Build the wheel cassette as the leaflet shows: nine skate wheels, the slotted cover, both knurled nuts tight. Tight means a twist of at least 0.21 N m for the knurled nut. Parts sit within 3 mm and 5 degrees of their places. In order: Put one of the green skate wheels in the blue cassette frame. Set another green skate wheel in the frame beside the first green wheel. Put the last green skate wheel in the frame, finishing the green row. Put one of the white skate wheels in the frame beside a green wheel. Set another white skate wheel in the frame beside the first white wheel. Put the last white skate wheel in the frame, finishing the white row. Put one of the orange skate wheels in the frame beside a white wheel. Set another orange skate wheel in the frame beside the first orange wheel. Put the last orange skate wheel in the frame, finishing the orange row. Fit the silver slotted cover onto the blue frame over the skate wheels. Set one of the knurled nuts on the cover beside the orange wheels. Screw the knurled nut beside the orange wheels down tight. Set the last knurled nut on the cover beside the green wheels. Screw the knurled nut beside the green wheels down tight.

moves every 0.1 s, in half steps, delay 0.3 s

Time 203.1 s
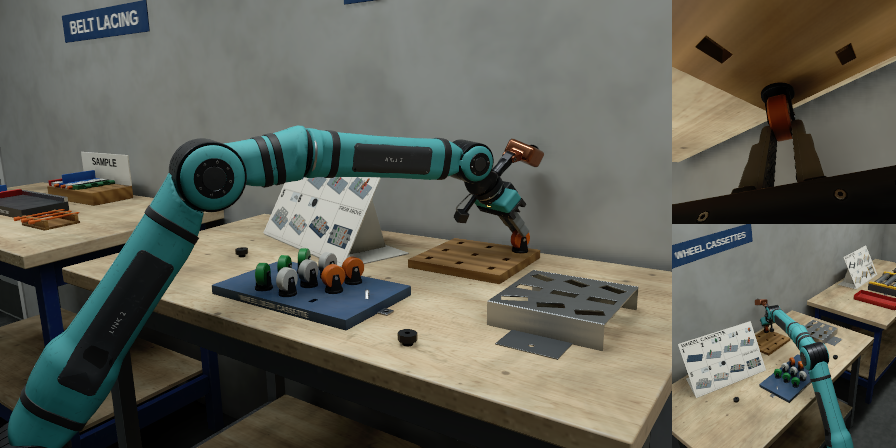C513 R601587592559576529456500590017

R497444500
R490408496
R477390487
R449400470
R420424452
R395456440
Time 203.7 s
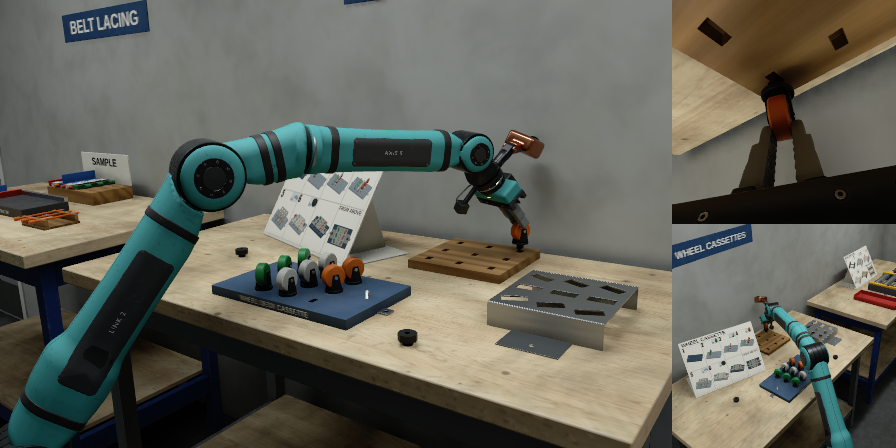C513 R601581592559576529456500590017

R383478432
R381494432
R381498432
R381498432
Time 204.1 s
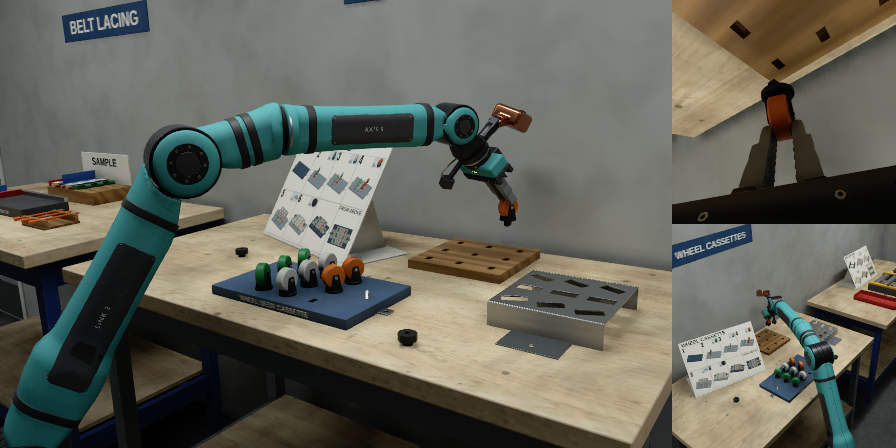C513 R590567585559575529456500590017

R379498431
R379498431
R379496431
R381496429
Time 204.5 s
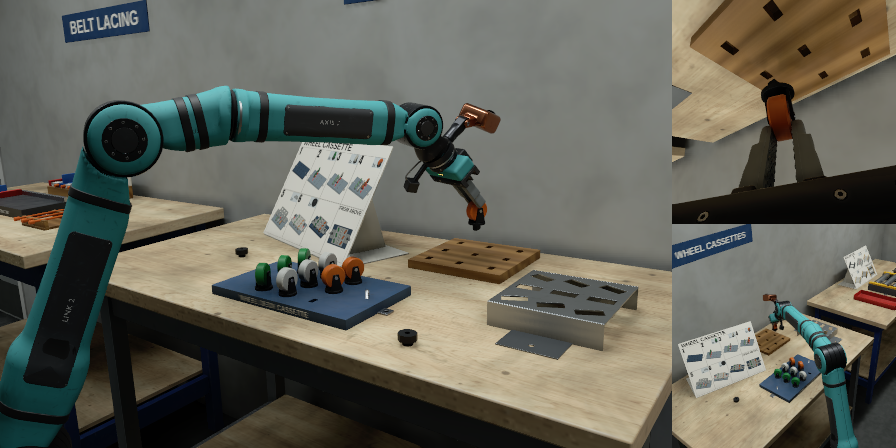C513 R570566573559575529456500590017

R381496429
R381498429
R381498432
R381498432
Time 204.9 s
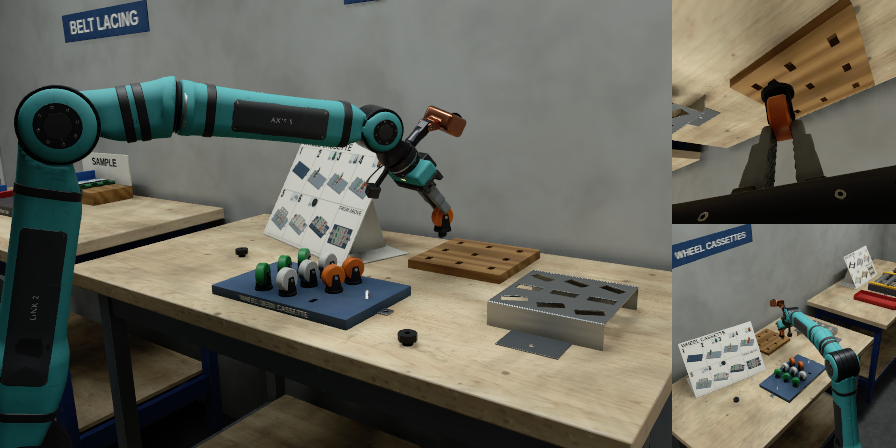C513 R550566561559575529456500590017

R381498432
R379496431
R379498431
R381498429
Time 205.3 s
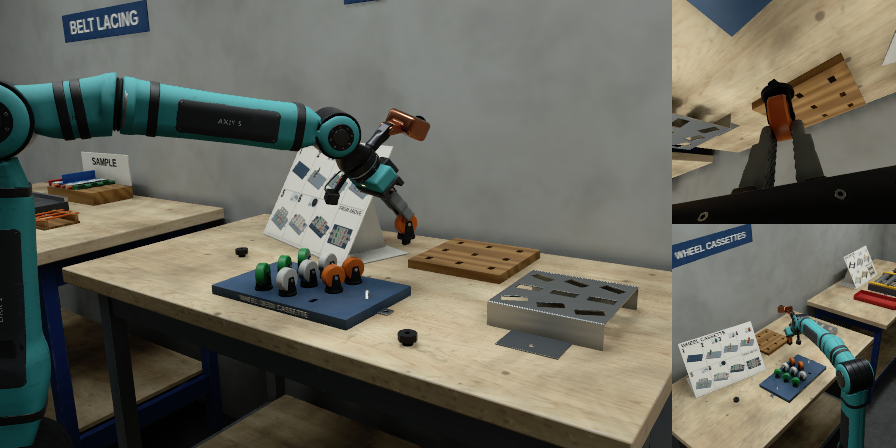C513 R529566549559575529456500590017

R381500429
R382504431
R387514435
R408544446500498500500
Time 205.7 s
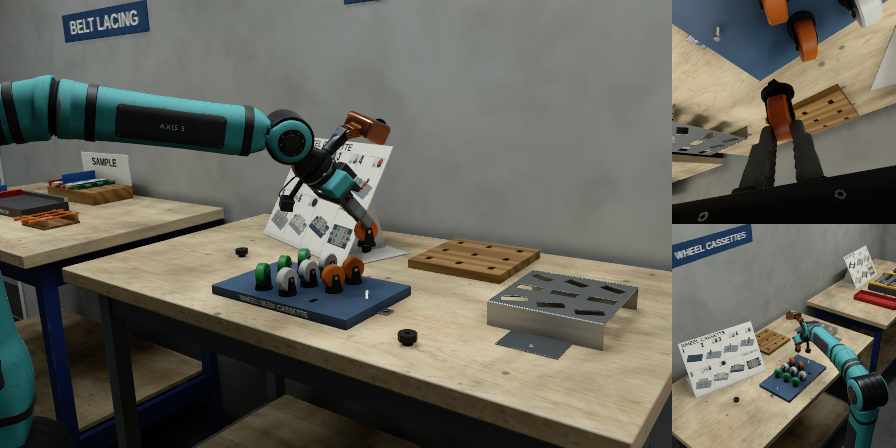C513 R509566537559575529456500590017

R433572461
R462584479
R481572491
R493544496
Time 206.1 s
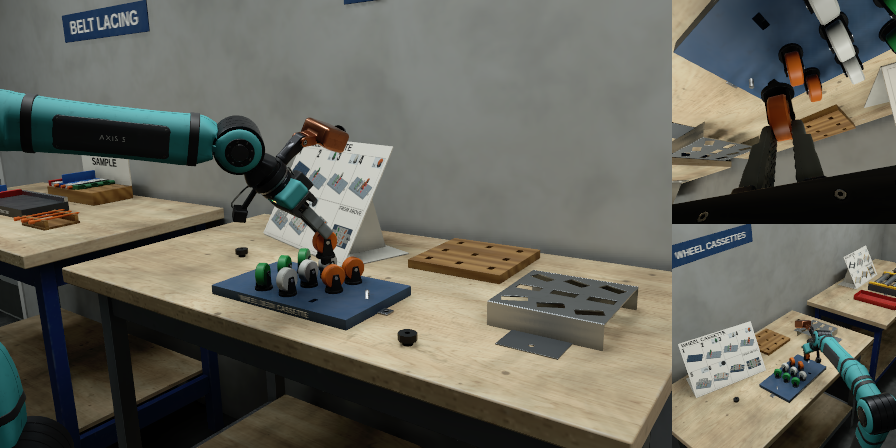C513 R490569526559575529456500590017

hold
R499502499
hold
hold
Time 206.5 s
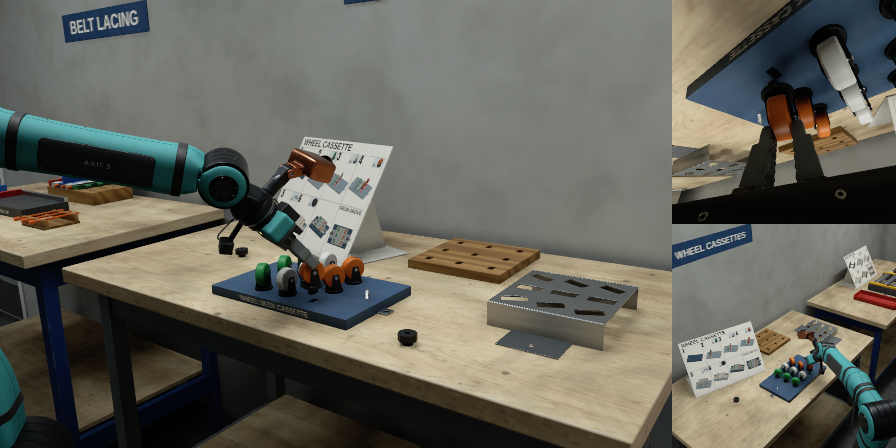C513 R485582523559575530455500589017

R499500501
R497502500
R497506500
R497508500
R499510499
R499512499
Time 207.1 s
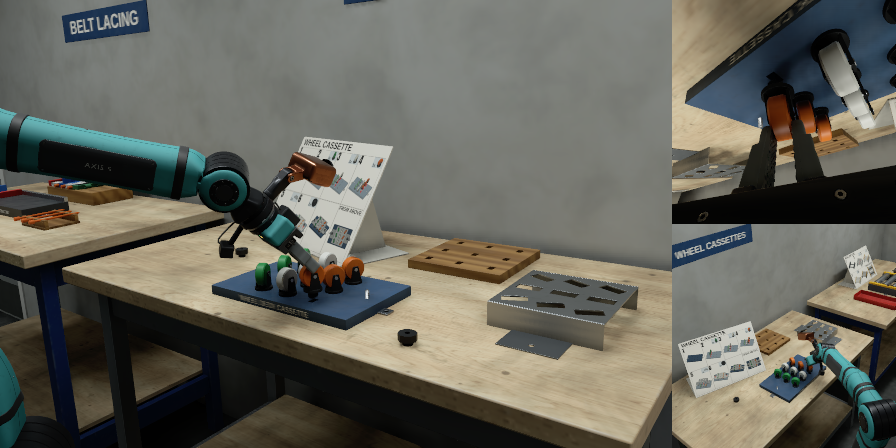C513 R485583524559575530455500589017

R499512499
R497512500
R497512500
R499510499
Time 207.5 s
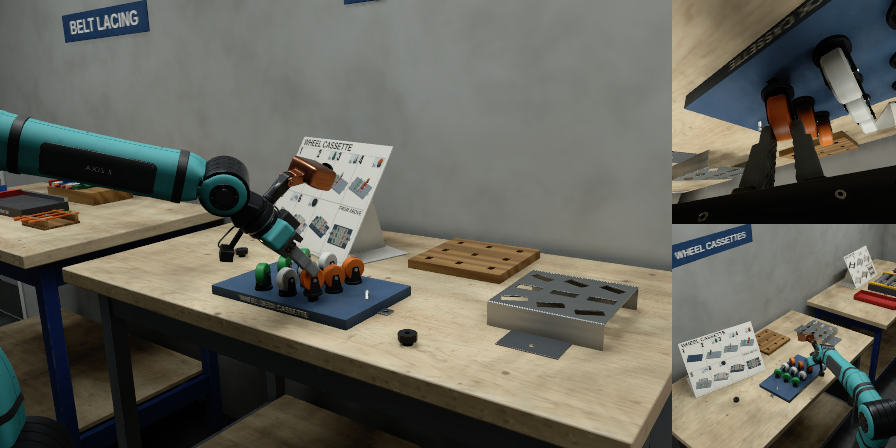C513 R485585524559575530455500589017

hold
hold
hold
R497498500500500500523
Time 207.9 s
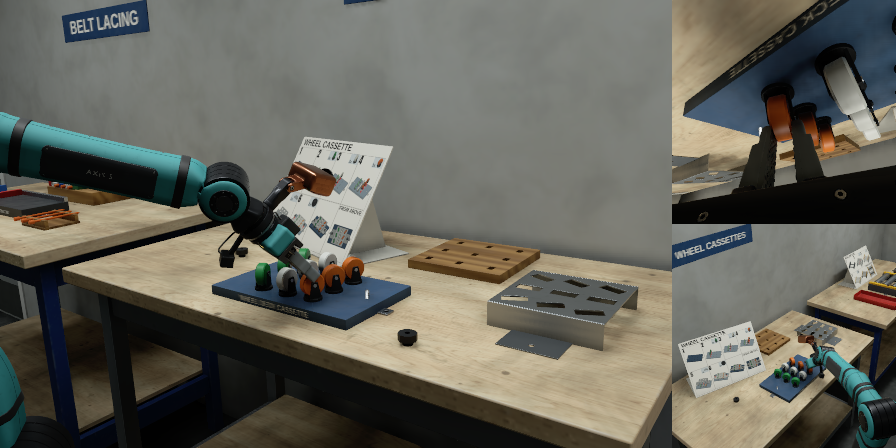C513 R485587524559575530455500589017

hold
hold
hold
hold
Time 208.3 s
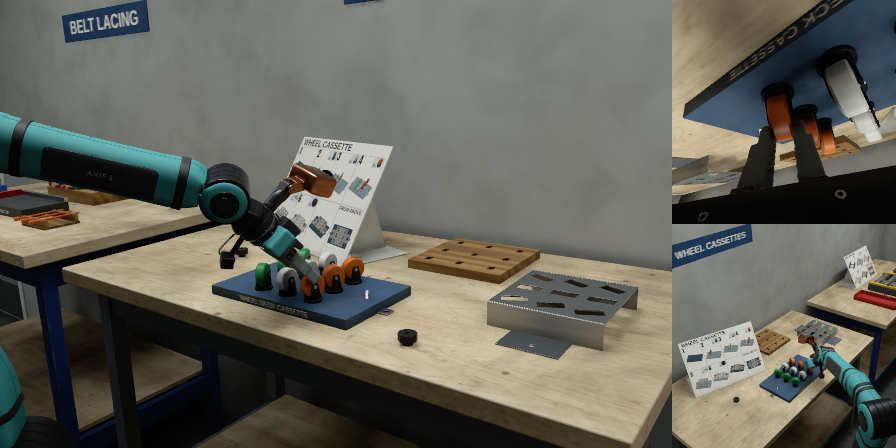C513 R485587523559575530455500589029

hold
R497472497
R500446497499500501540
R519422491495496506540
R548422487490492510540
R586446481486488515527
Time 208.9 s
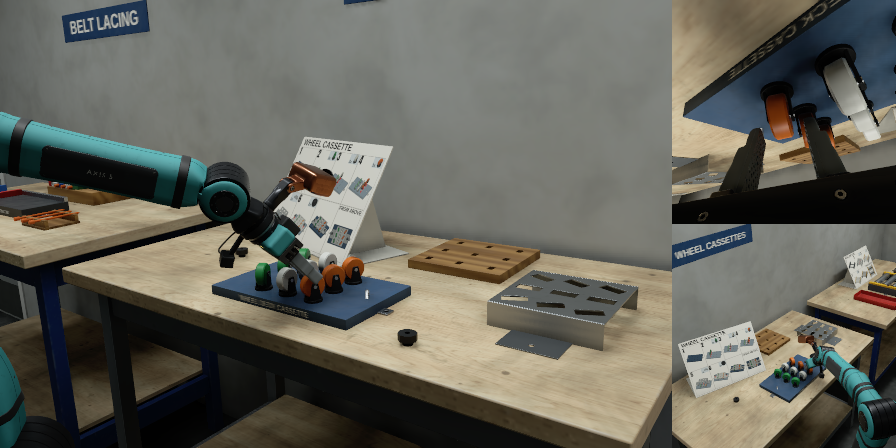C513 R485586523558576530455500589040

R613476480486488517500
R628500479485486519500
R634508477486486517500
R633508476486486517500
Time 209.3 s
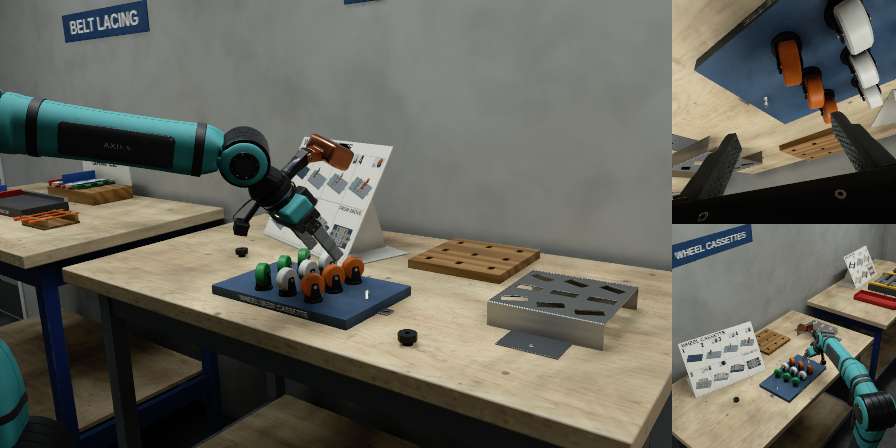C513 R494574521552581528451502587090

R632506474486488517500
R632506475486488517500
R632506476486488517500
R632506477485486517500
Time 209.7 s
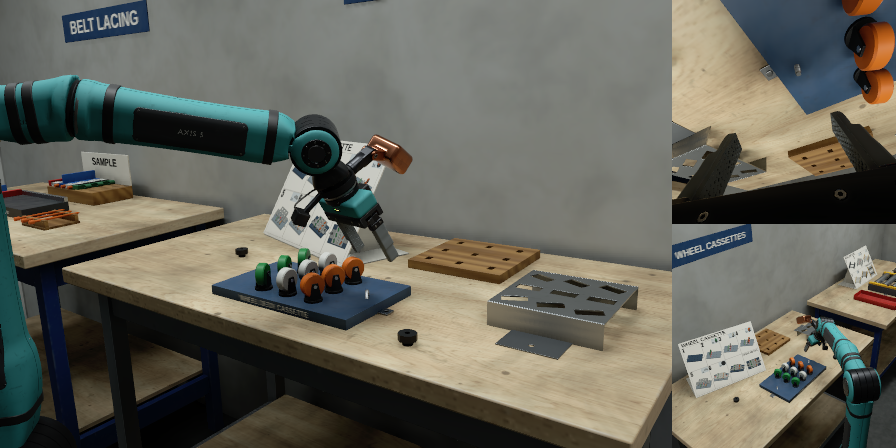C513 R517575517541588524443503582090

R634506476485486516500
R633506476485486516500
R633506477485488516500
R632506477485488516500
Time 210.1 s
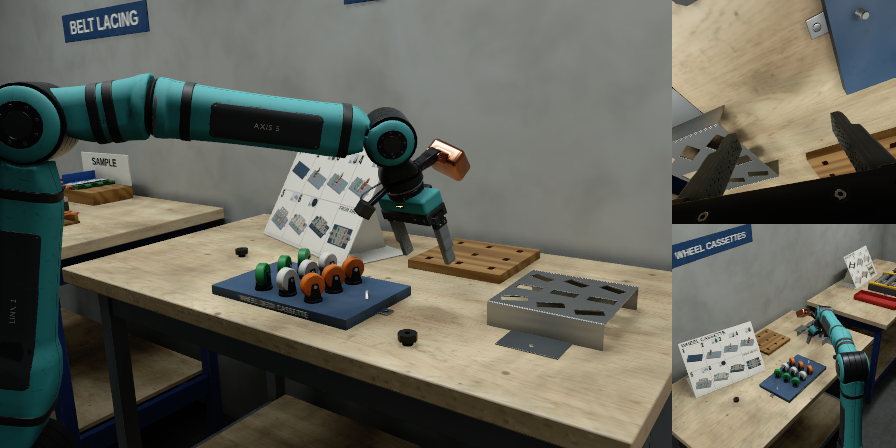C513 R540577513529594519437504577090

R632504478486486517500
R632504476486486517500
R631506475486486517500
R624518477484488516500
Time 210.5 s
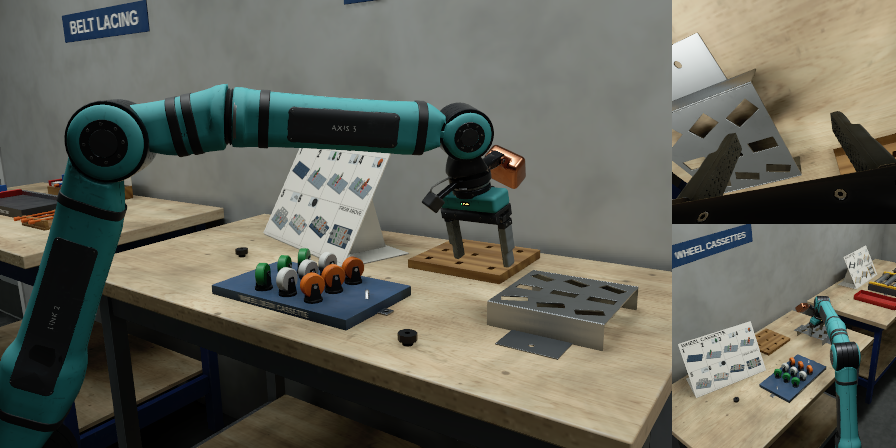C513 R563578509518598513431503572090

R611530481484488516500
R577544486487490513500
R543550493490492510500
R513536497
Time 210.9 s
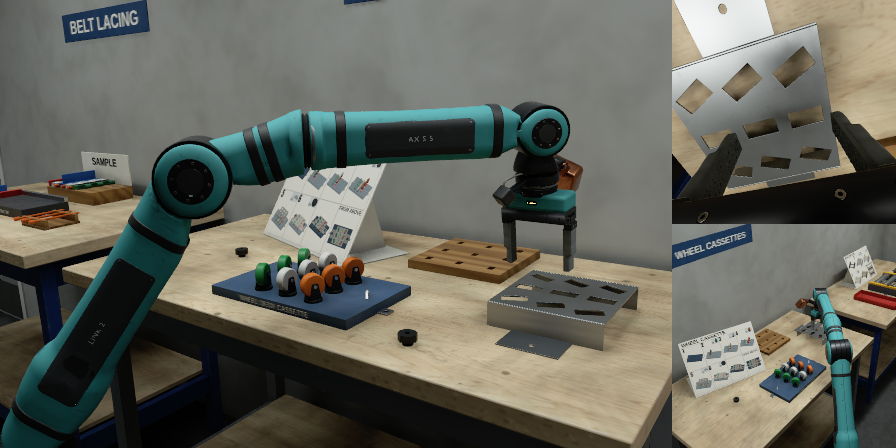C513 R586581505506600505425501566090

hold
hold
hold
hold
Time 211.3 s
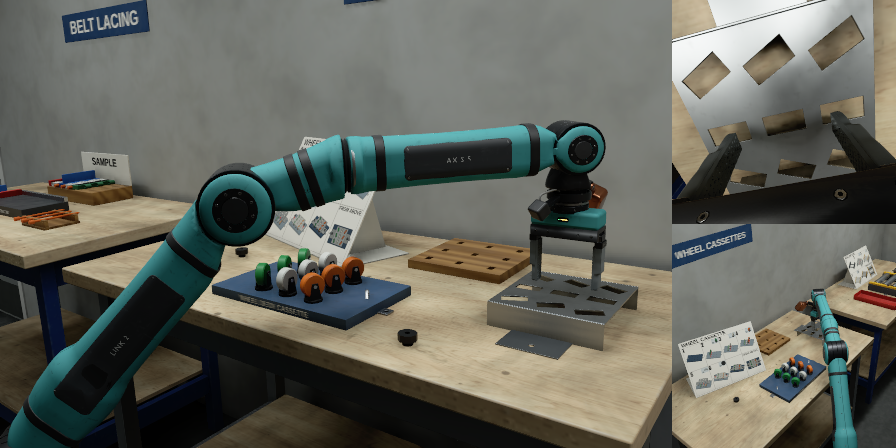C513 R594588503500600500422500562090

hold
hold
R497496502
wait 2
R497502502
R497510502
R496514501
R497514500
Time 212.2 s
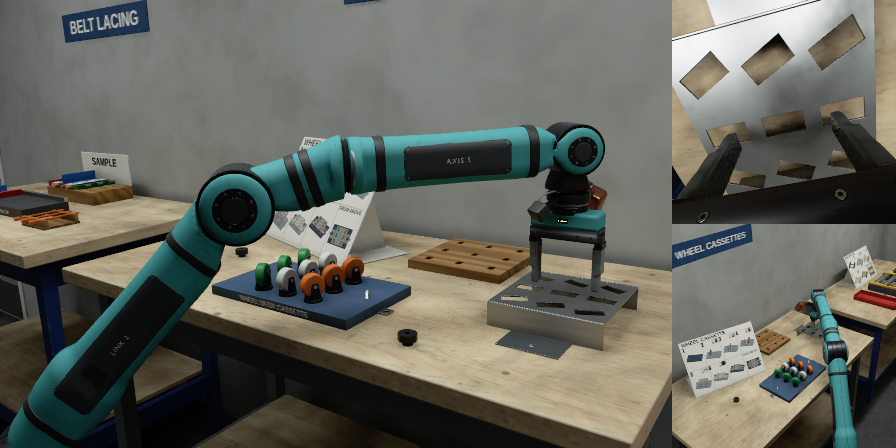C513 R594589503500600500422500562090

R497512500
R498512501
hold
hold
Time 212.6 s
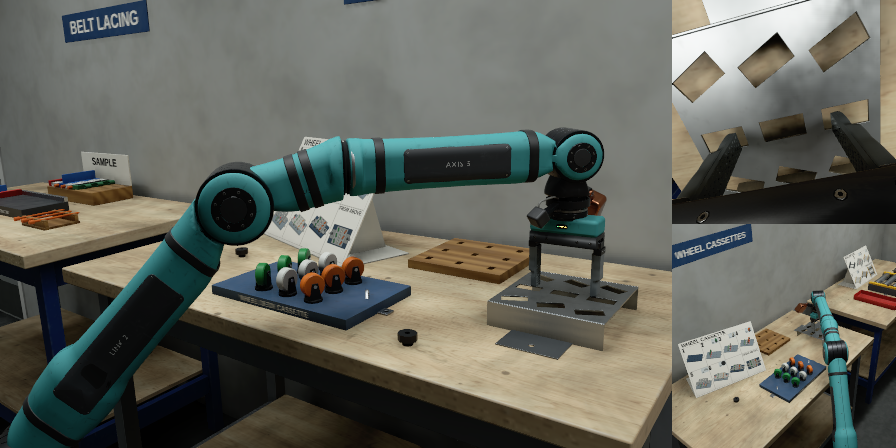C513 R594591504500600500422500562090

hold
R497496500500500500460
R497496500500500500460
R497498500500500500460
R496498501500500500490
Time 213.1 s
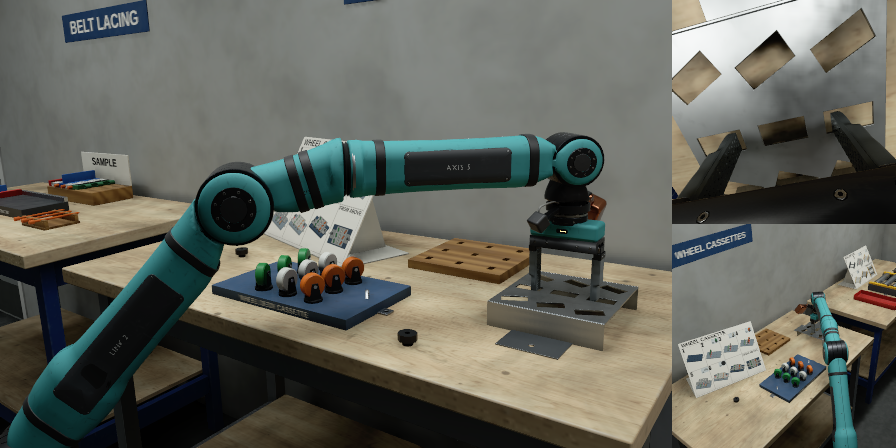C513 R594593504500600500422500562090

R496498501500500500490
R496498501500500500490
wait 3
R498474501
R498450501
R496414501500512500500
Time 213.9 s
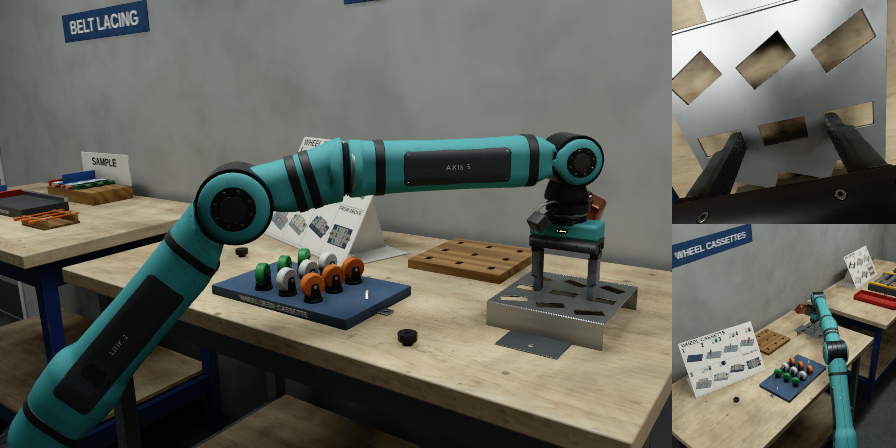C513 R594593504500600500422500562080

R487390503500524500500
R466386512500534500500
R442396523500538497500
R414422533500540497500
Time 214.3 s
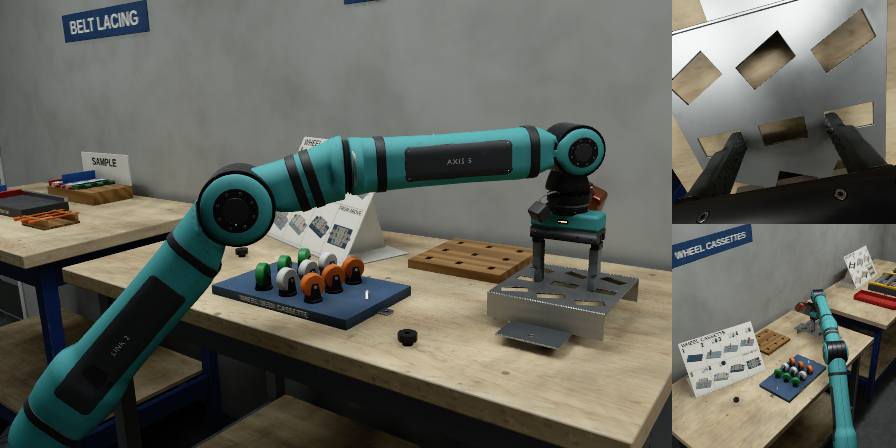C513 R594587504500600500423500563080

R393450539500540497500
R383474543500540497500
R379488546499538497500
R379490546501538498500
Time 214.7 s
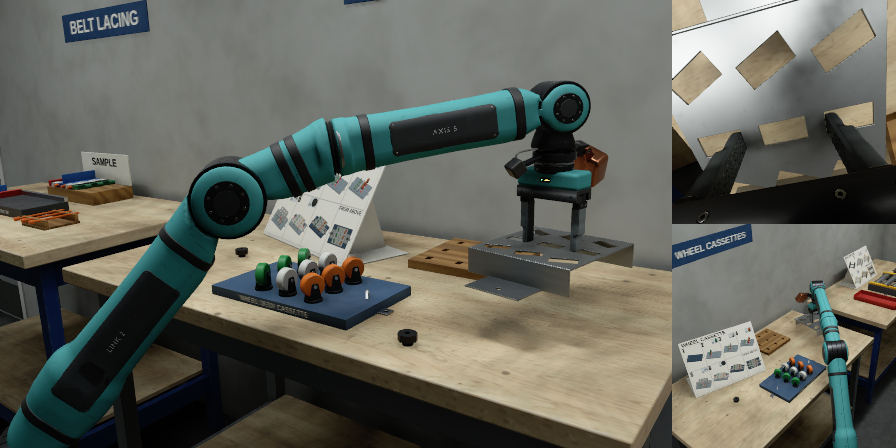C513 R587570507501600500439500579080

R378492544500540500500
R378492546500540500500
R378492545500540500500
R377492546501538498500
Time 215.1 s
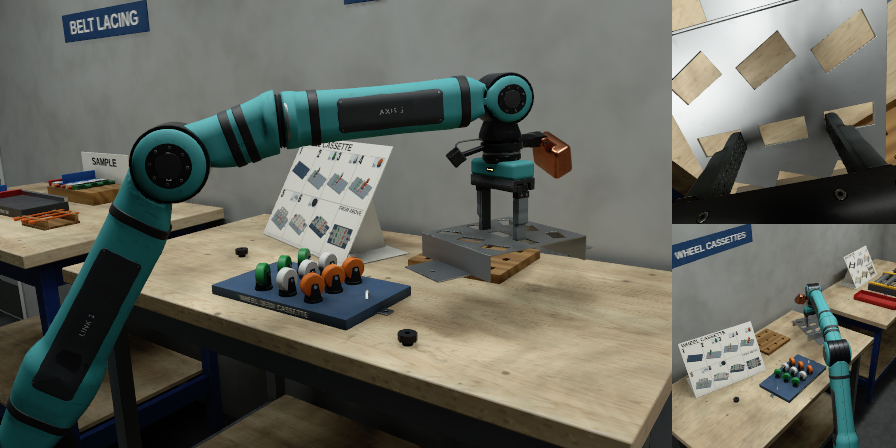C513 R567568514502600500459501591080

R378490544500540498500
R378492545500540498500
R380492546500540498500
R379492545500540500500
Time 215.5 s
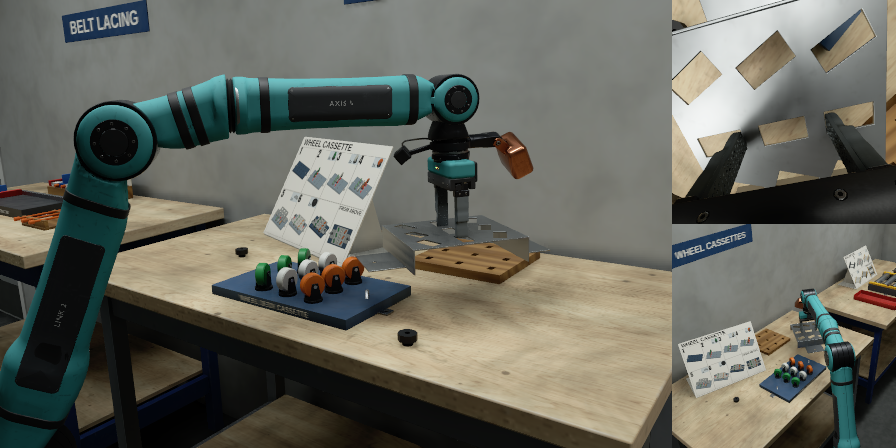C513 R546567522502600499483501599080

R378490546500540498500
R379492546500540500500
R377492546500538498500
R378492545500538500500
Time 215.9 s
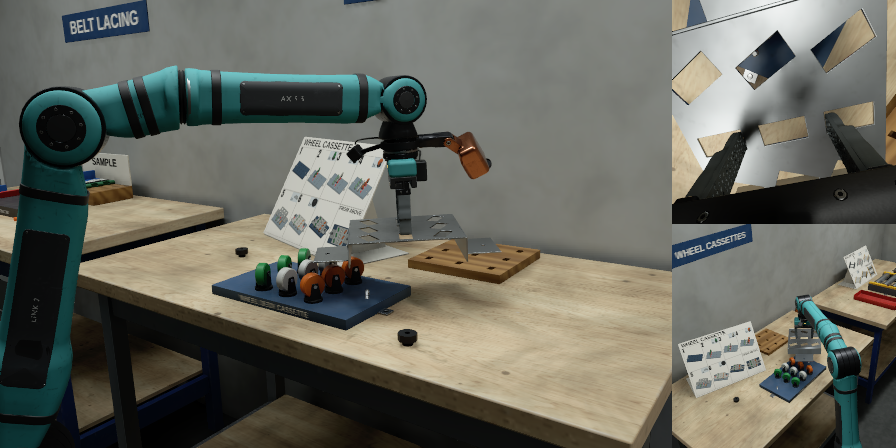C513 R526567530503600499508501600080

R379492545500538500500
R380496544500540500500
R385508541500540500500
R406534534499536498500
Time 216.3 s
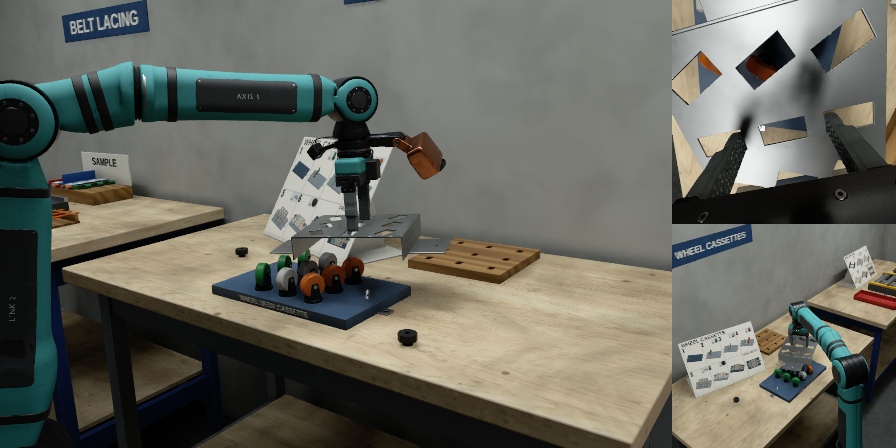C513 R505566537504600498532501595080

R435560523500532500500
R466570513500520500500
R486562504
R496536501500502500500
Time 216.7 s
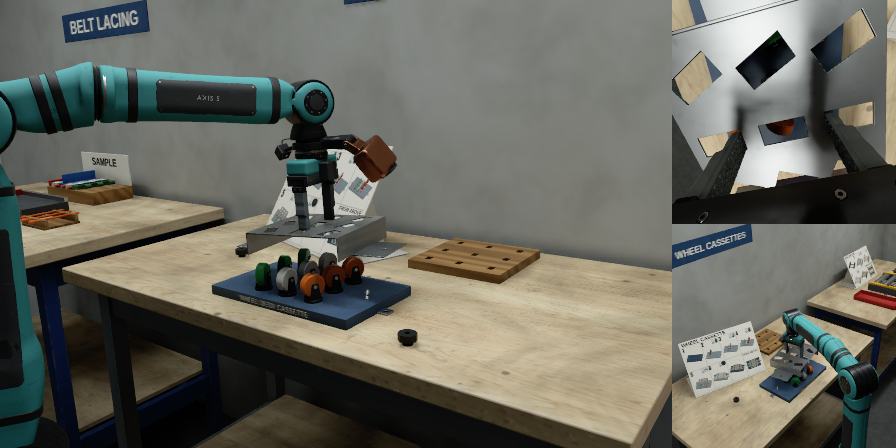C513 R485568545504600497554501584080

hold
hold
hold
hold
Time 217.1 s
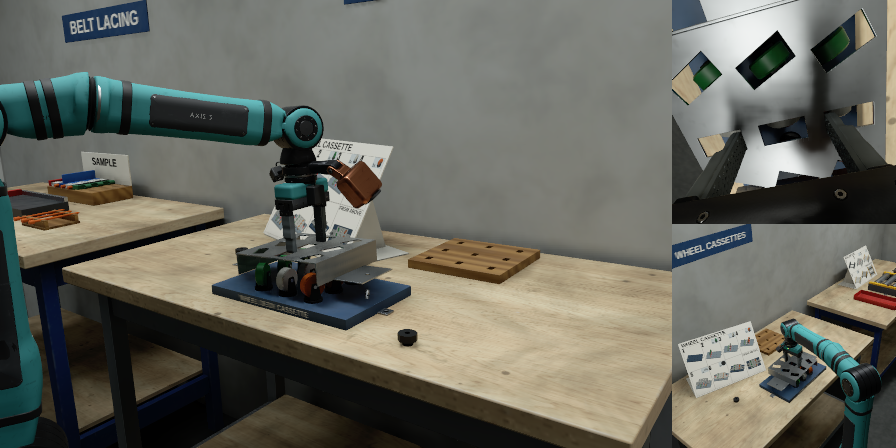C513 R481580546504600496561501579080

hold
R499496498
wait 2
R498498497
R499500496502502499500
R499504496
R500506497
R499508498
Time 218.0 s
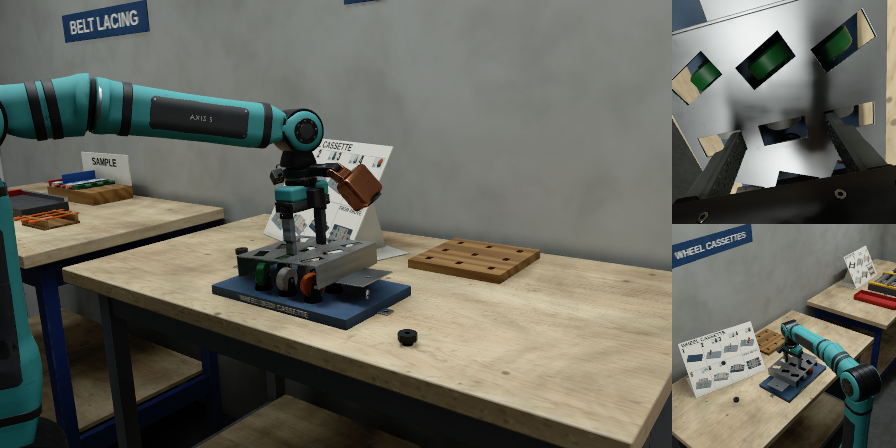C513 R482580546504600496561501579080

R499510498
R497510500
R497510500
R497510500
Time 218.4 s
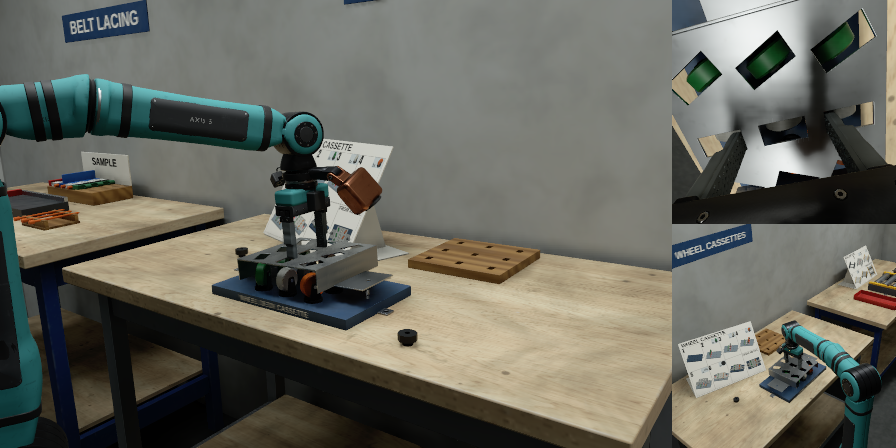C513 R482582546504600497562500579080

R499510498
R499506498
hold
R499494498
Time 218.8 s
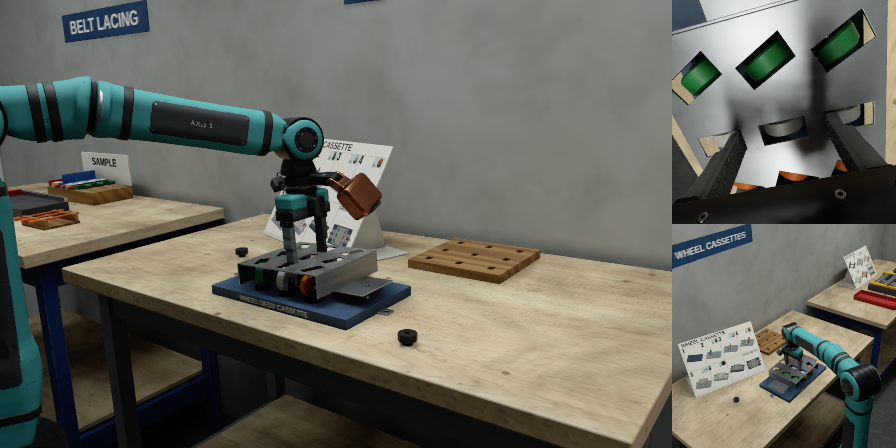C513 R482585546504600497562500579080

R499494498
hold
hold
hold
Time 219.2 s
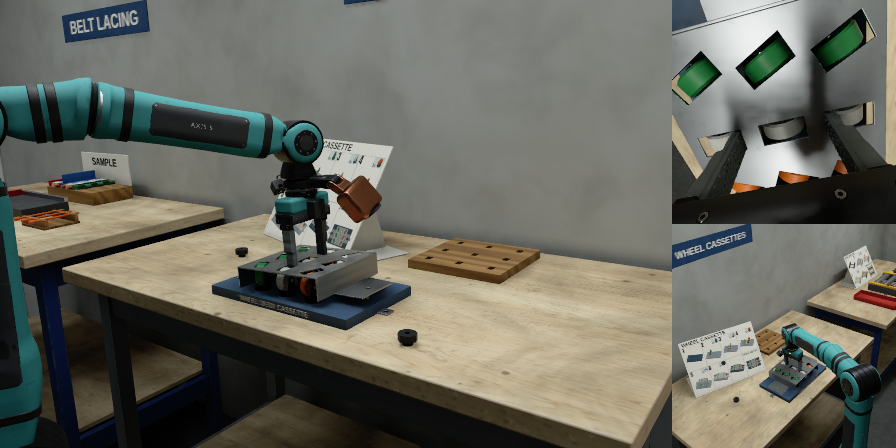C513 R482586546504600497562500579080

hold
R499498498500500500510
R499498498500500500504
hold
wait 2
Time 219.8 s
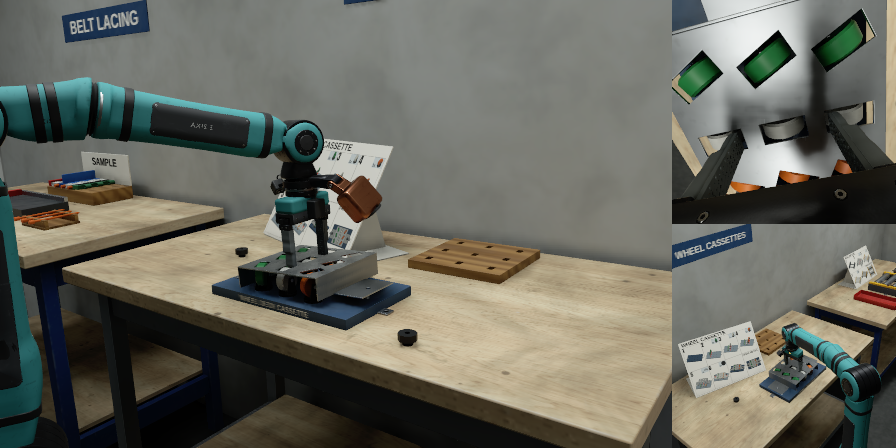C513 R482585546504600497562500579090

hold
R500478497
R508460491500500500526
R532456473
R558470451
R581488434
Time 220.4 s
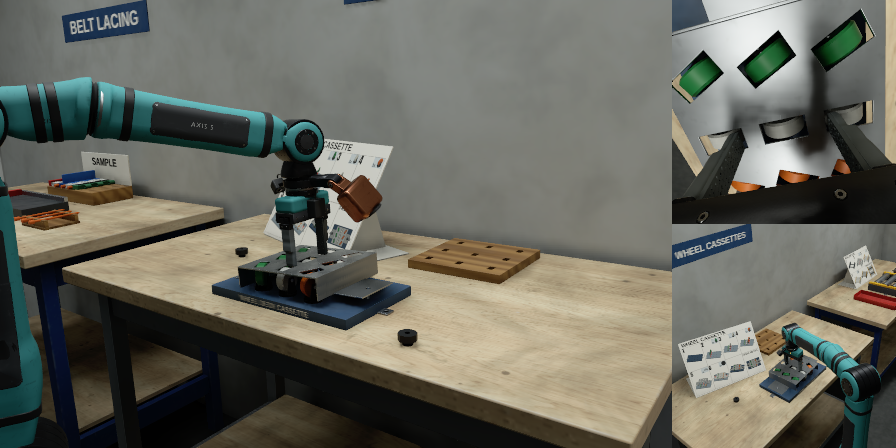C513 R482584546504600497562500579084

R592496426499500498500
R593498425
R592502426
R576524438
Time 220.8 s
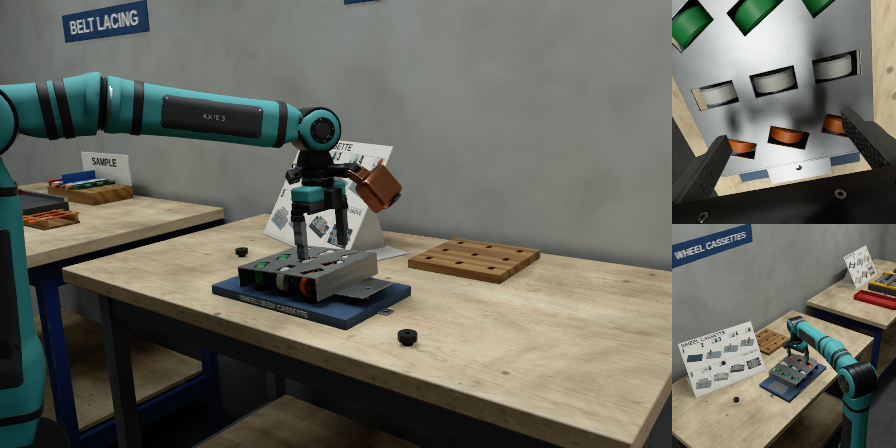C513 R492579538503600497562500579110

R555548454
R530560473
R512554489
R500534497
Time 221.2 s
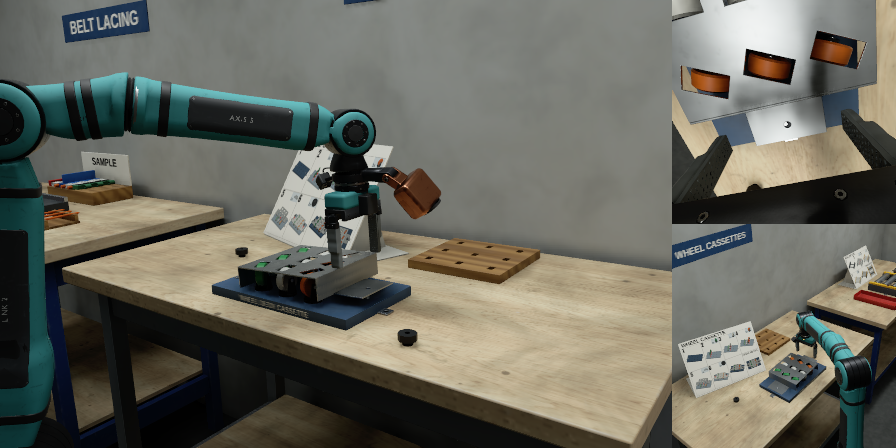C513 R507582526504600497562500579110

hold
hold
hold
hold
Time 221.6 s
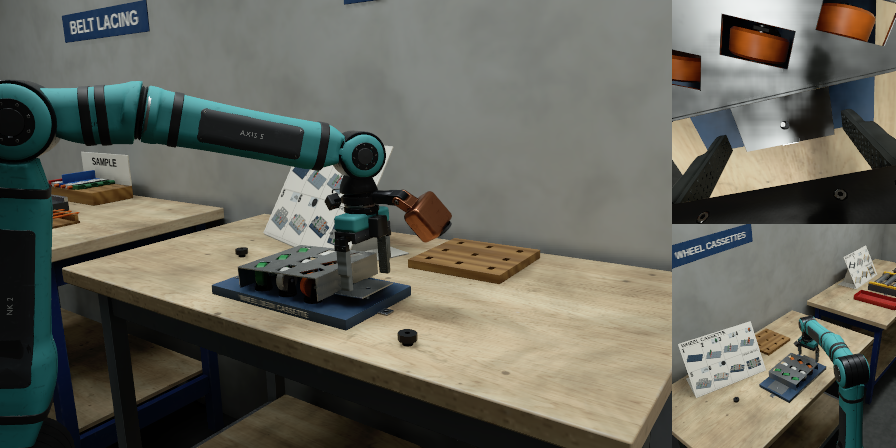C513 R510591523504600497562500579110

hold
R498506501
R500514503
R500518503
R498516501
R497510500
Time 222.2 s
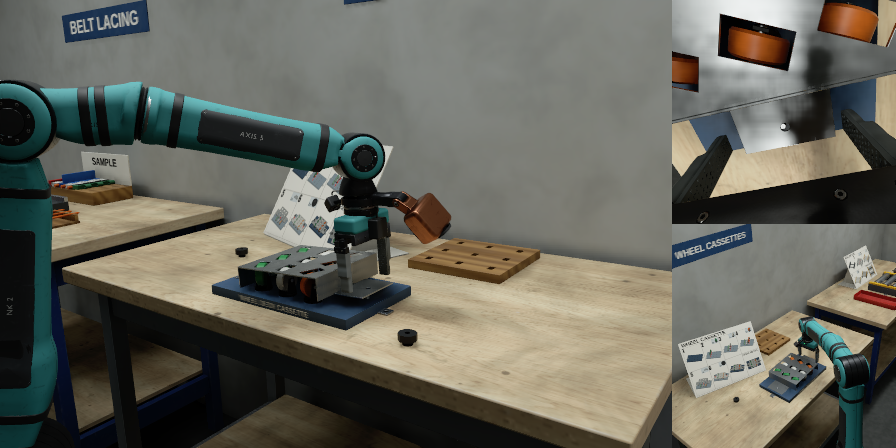C513 R510591523504600497562500579110

R497504500
hold
R498498501499500498460
R498498501499500498460
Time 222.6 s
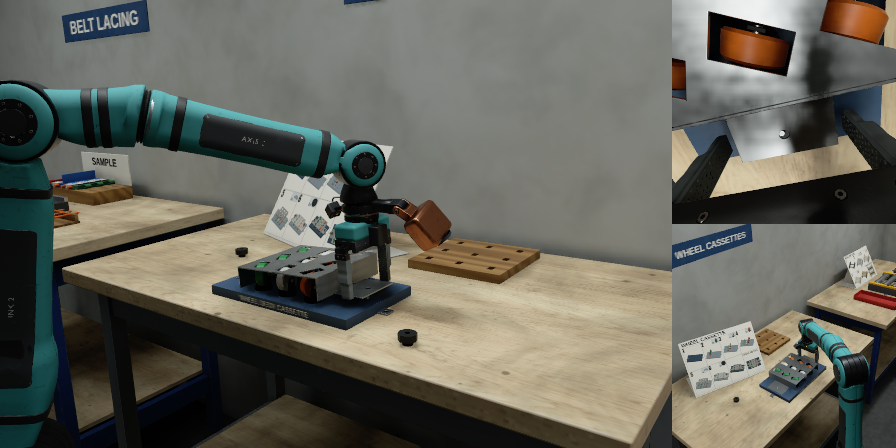C513 R510594524504600497562500579110

R497498500500500500460
R497496500500500500490
R497496500500500500490
R497496500500500500490
